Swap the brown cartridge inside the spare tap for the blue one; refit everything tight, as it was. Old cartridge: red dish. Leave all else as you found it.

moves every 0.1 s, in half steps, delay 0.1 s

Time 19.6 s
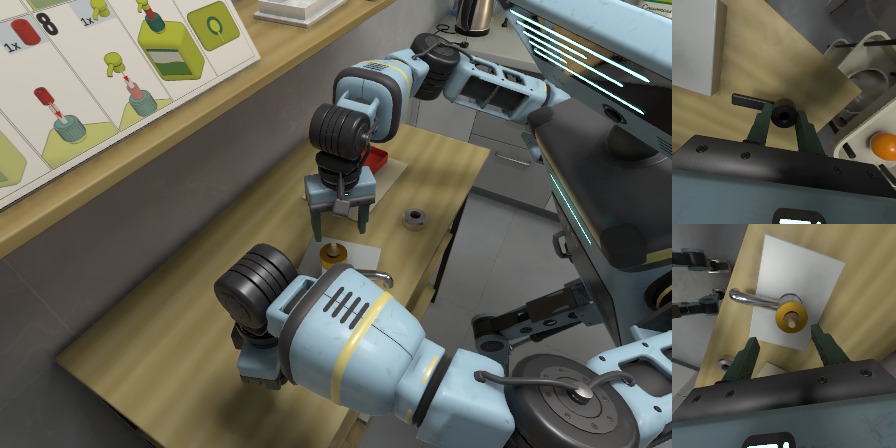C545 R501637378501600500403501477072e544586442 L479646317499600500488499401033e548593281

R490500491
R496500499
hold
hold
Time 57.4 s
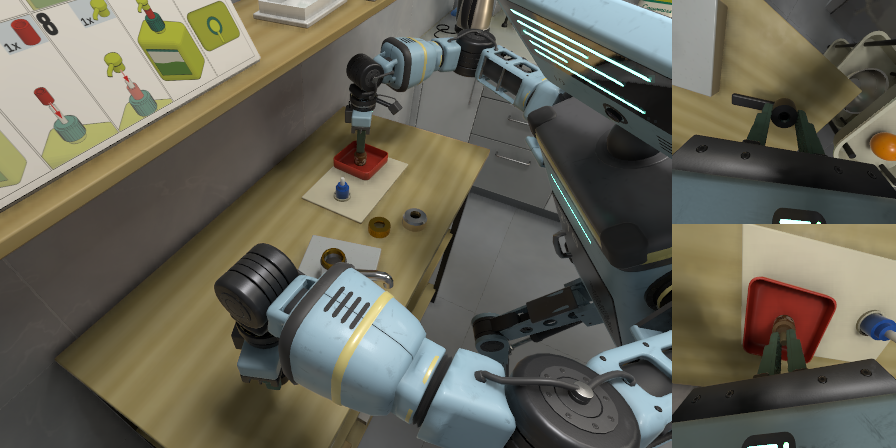C545 R517663483501600500488500401012e587608513 L479646317499600500488499401033e548593281

hold
hold
R500490502
R500472502
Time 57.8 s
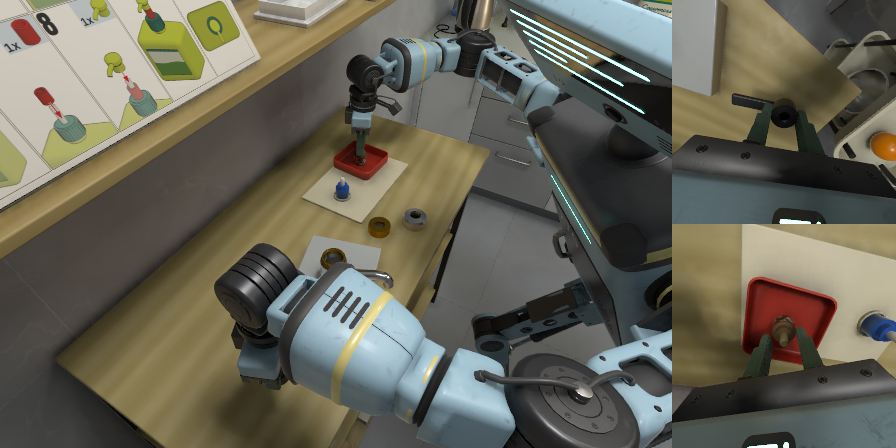C545 R517663483501600500488500401035e587608513 L479646317499600500488499401033e548593281

R494460487500500500520
R485456462
R479466437e460478476 Le500500500
R473484421
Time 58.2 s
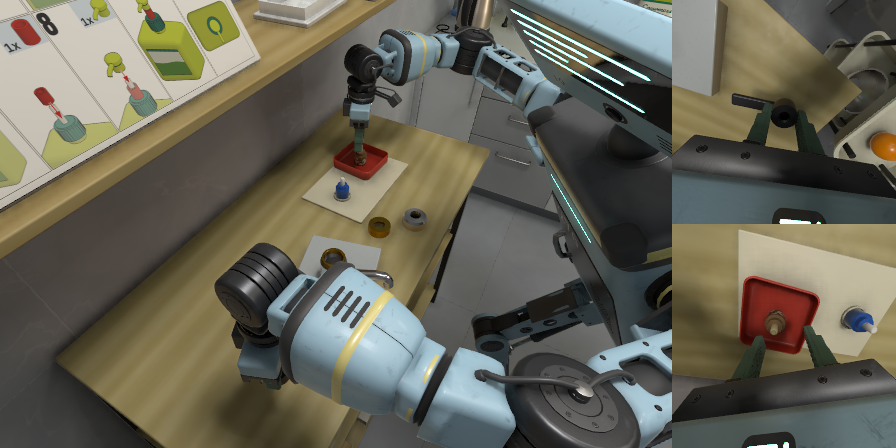C545 R515655478501600500488500401055e585606512 L479646317499600499488499401033e548593281

R471498414
R471504412
R472502420
R476502429
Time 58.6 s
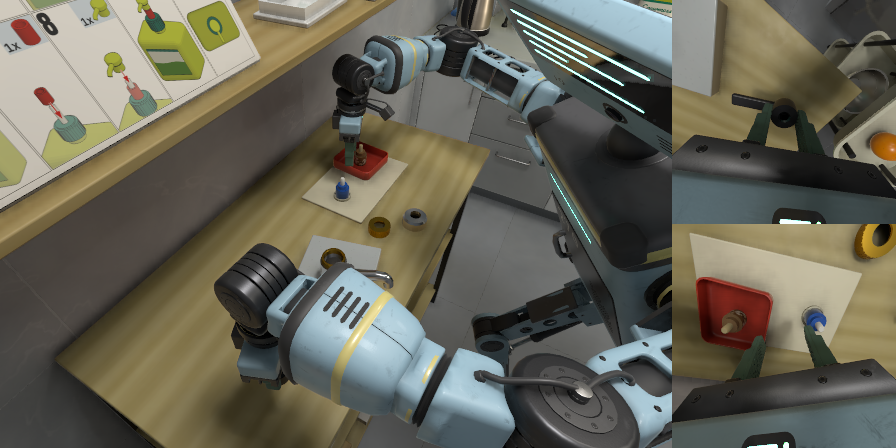C545 R508654460501600500488501401055e573603504 L479646317499600499488499401033e548593281

R483502446
R488500464e478492479
R493500481
R497500492
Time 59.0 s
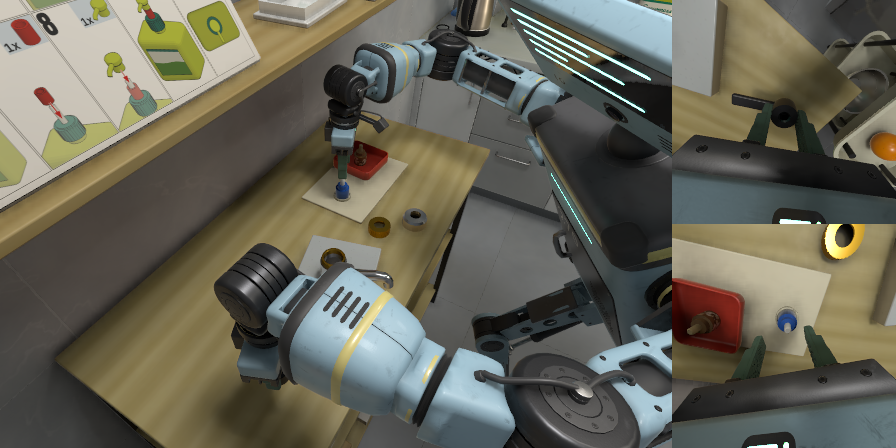C545 R505654449501600500488500401055e565602497 L479646317499600500488499401033e548593281

hold
hold
R498512500500500500490
R498524500
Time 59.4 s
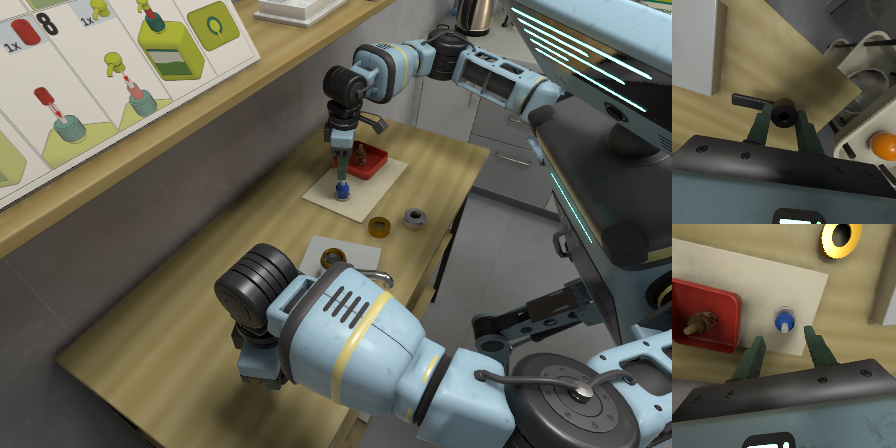C545 R505655449501600500488500401053e564602496 L479646317499600500488499401033e548593281

R498534500
R500536500
R500532500
R500522500
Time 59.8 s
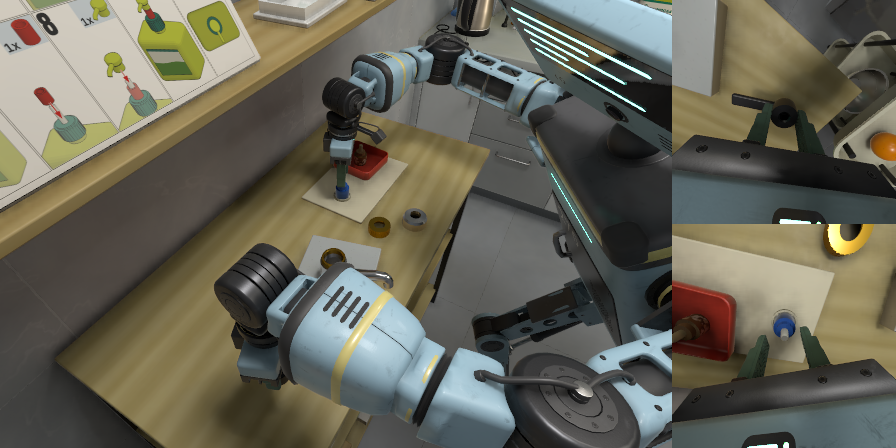C545 R504662449501600500488500401045e564605496 L479646317499600500488499401033e548593281

R500510500
hold
hold
R500500500500500500460
R500500500500500500460
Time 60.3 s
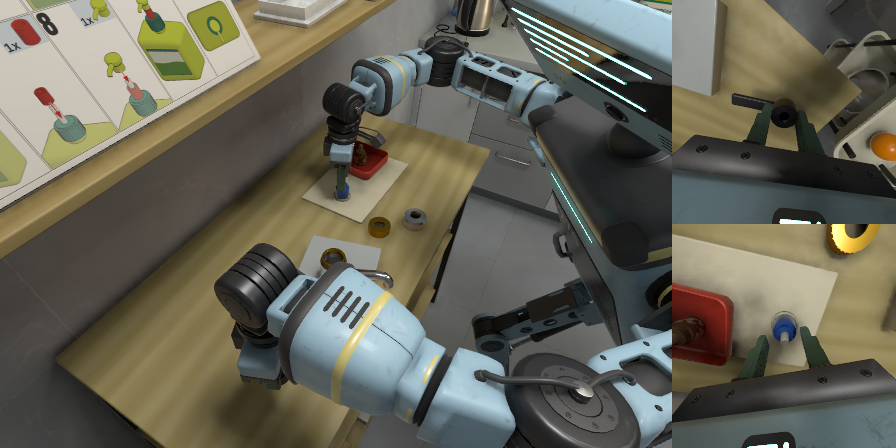C545 R504664449501600500488500401045e564606496 L479646317499600500488499401033e548593281

R500500500500500500460
R500500500500500500471
hold
hold
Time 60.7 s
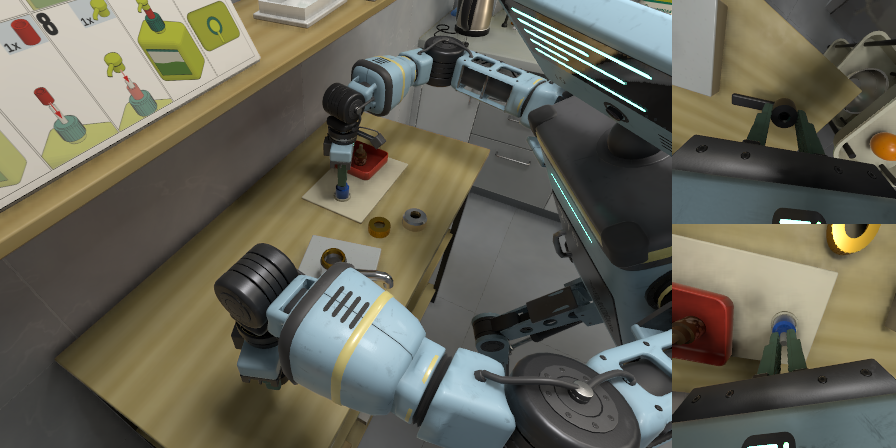C545 R504664449501600500488500401010e564606496 L479646317499600500488499401033e548593281

hold
hold
R500480500
R502456498
R501434496
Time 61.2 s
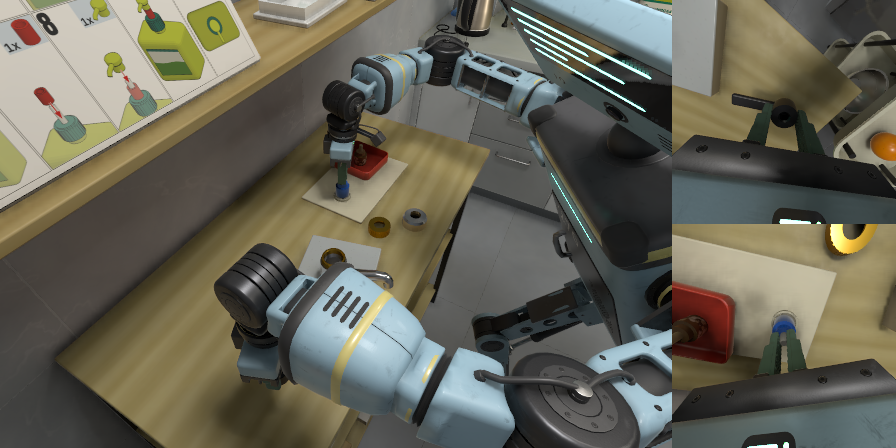C545 R504661449501600500488500401010e564605496 L479646317499600500488499401033e548593281

R501424492e497464492 Le502500500
R497422468e486458476
R496432442
R494454418
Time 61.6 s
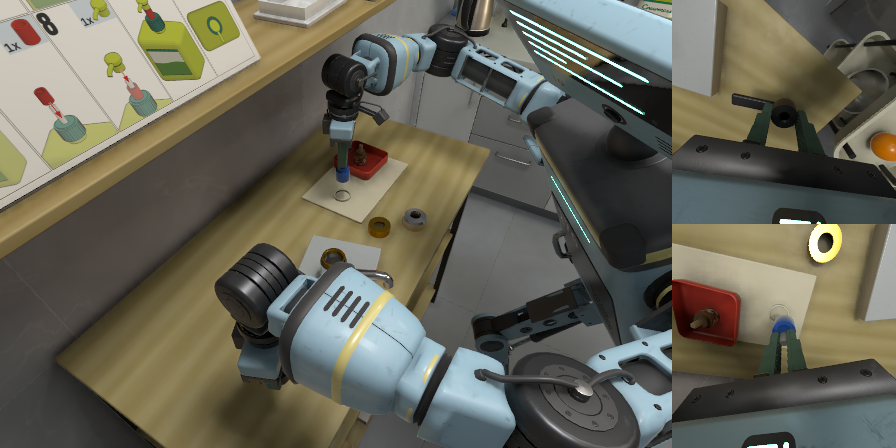C545 R504645444501600500488500401010e563598494 L479646317499600499488499401033e548593281

R494480404
R493490398
R493490400
R495488399e465484427
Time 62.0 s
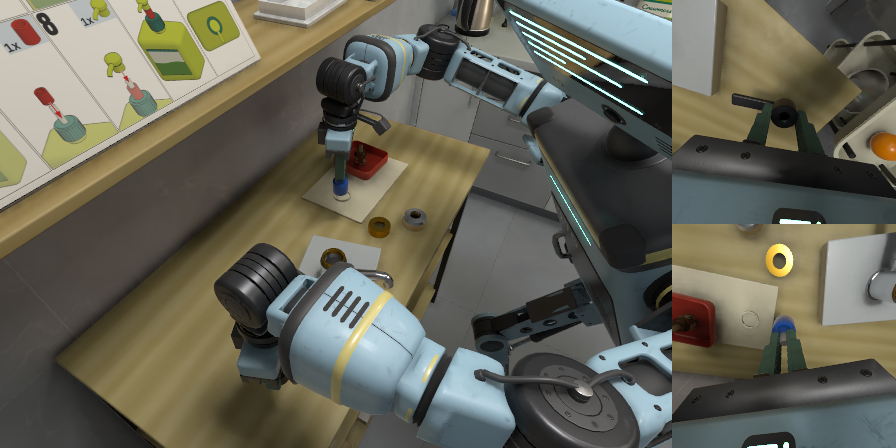C545 R502640423501600501488501401010e554594481 L479646317499600499488499401033e548593281

R495486399e471482426
R493482400e472484418
R493482400e478486417
R494482402
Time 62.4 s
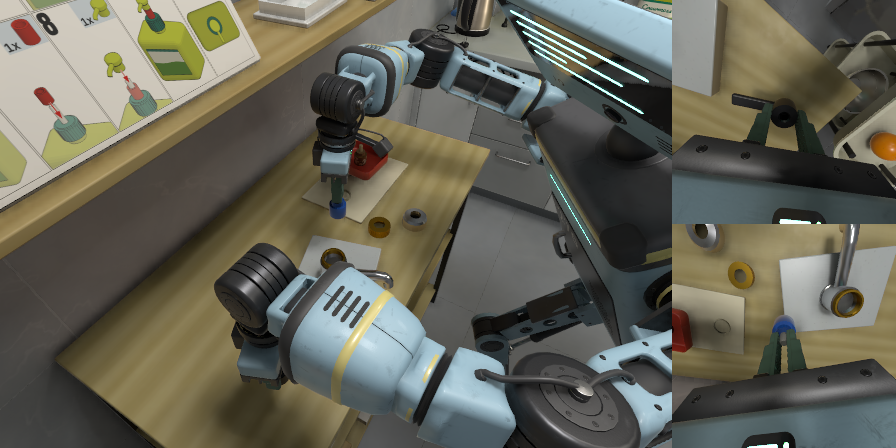C545 R501636401501600501488501401010e547591464 L479646317499600499488499401033e548593281

R494482404
R495486412
R498494427
R498508454
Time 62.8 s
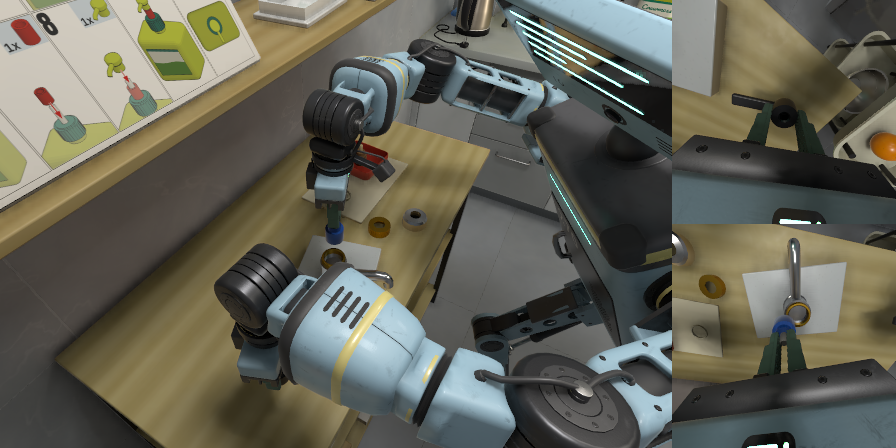C545 R500633383501600501488501401010e544589444 L479646317499600499488499401033e548593281

R498518476
hold
R500504500
hold
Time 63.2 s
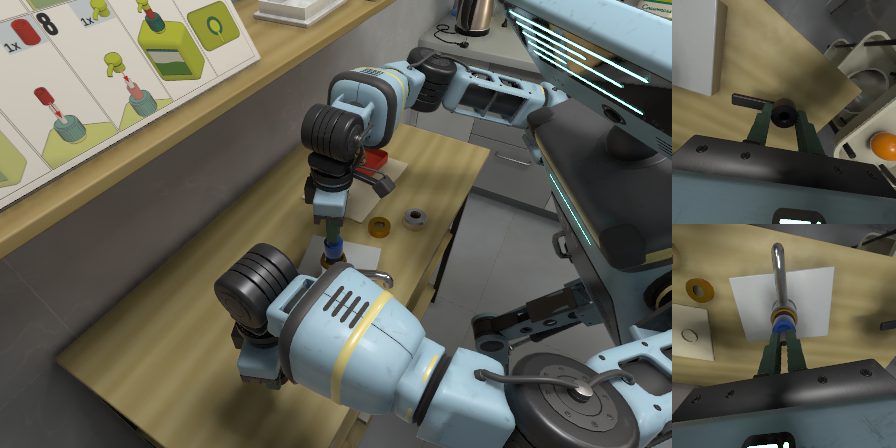C545 R499636376501600500488500401010e543590438 L479646317499600500488499401033e548593281

R500500500
hold
R500508500
R500518500
R500522500
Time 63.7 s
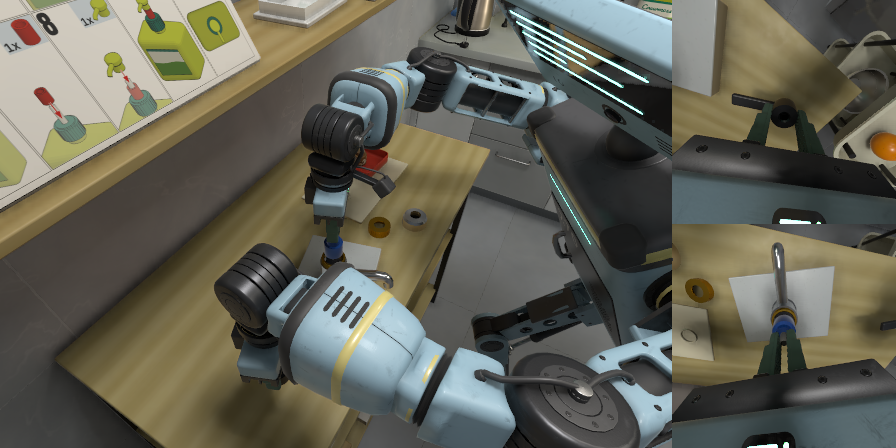C545 R499636376501600500488500401010e543590438 L479646317499600500488499401033e548593281

R500520500
R500522500
R500524500
R500522500
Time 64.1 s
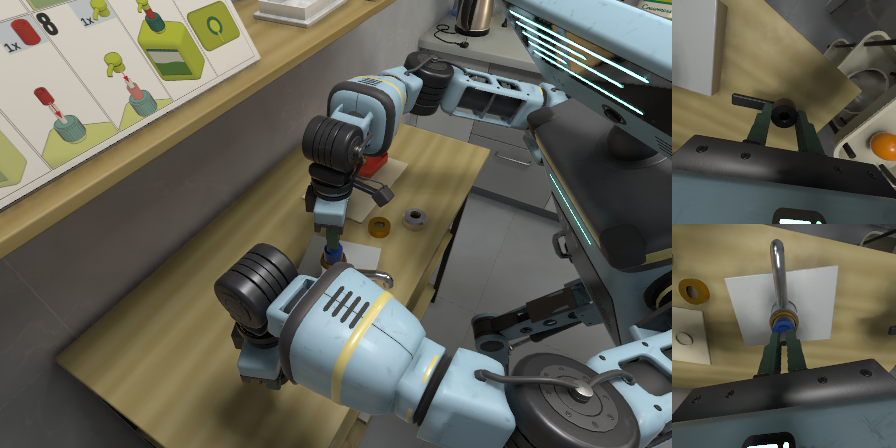C545 R499641376500600500488500401010e542593439 L479646317499600500488499401033e548593281

R500518500
R500510502
hold
R500504500
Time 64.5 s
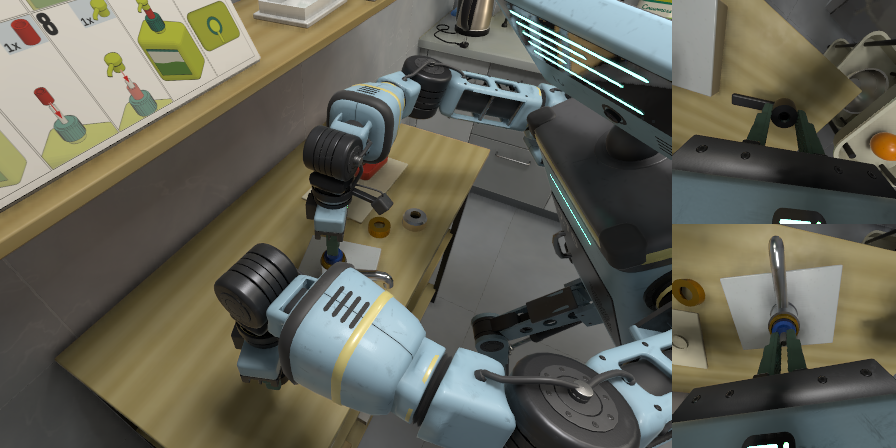C545 R499645376500600500488500401010e542595439 L479646317499600500488499401033e548593281

hold
R500500500
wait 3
R500500500500500500525
hold
hold
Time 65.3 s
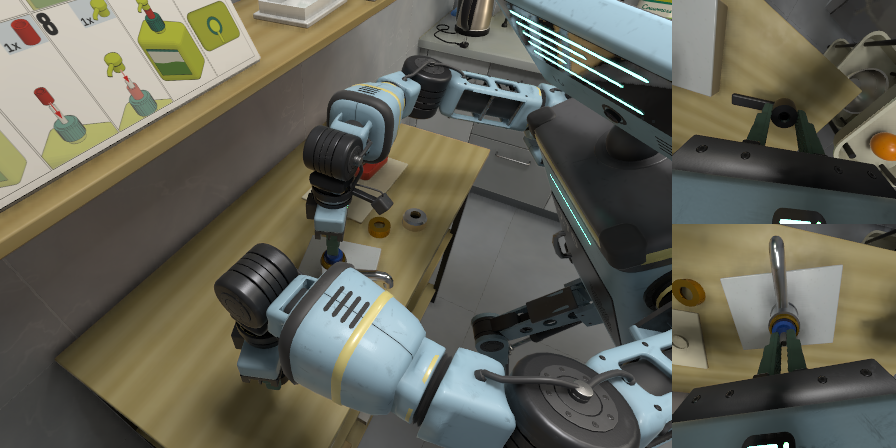C545 R499645376500600500488500401015e542595439 L479646317499600500488499401033e548593281

hold
hold
R500486500
R500468502500500500537
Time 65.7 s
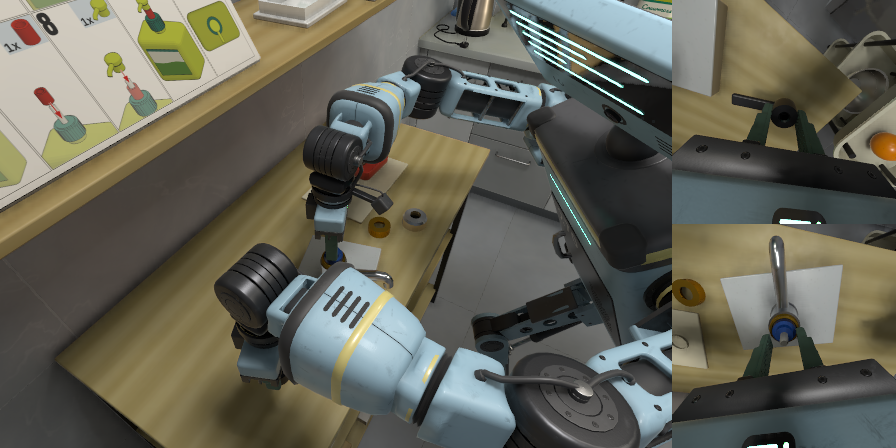C545 R499645376501600500488500401035e542595439 L479646317499600500488499401033e548593281

R514466520
R530476544
R540500566
R545524576
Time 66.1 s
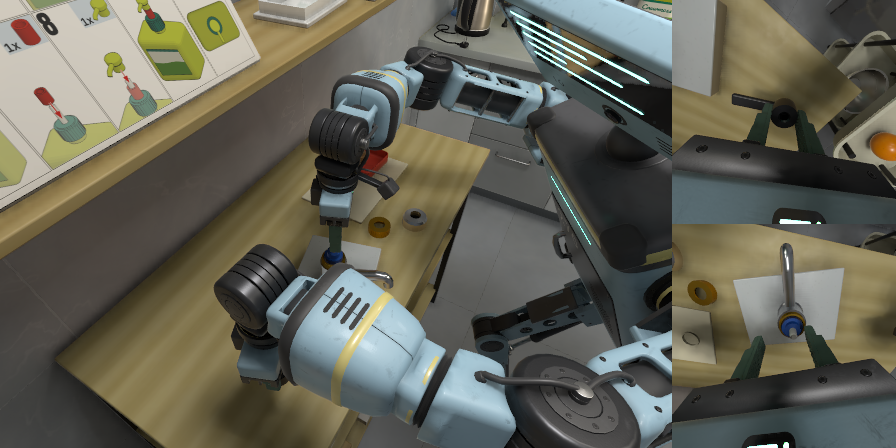C545 R502639381500600500488500401063e543592445 L479646317499600500488499401033e548593281

R548538579
R549540577
R550540579e529516590
R548540579e535516587
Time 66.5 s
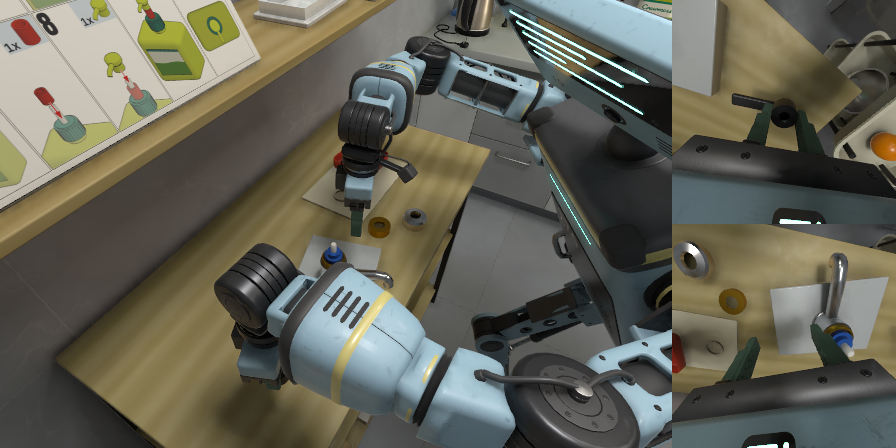C545 R511644395500600500488500401072e547595466 L479646317499600500488499401033e548593281

R546544577e538520583
R545550572
R536554555
R524558536
